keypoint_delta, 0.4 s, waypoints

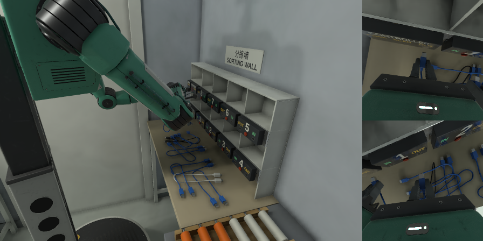R 46 483 1027, 36 93 3, 10 0 -99, 15. L 43 499 1170, 45 88 13, 28 0 -96, 15. Base. Camera 605, 0 42 91, 100 -1 0

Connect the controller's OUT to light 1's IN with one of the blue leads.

R500500500501500486498500514 L517498506497500514505500486 B500500500
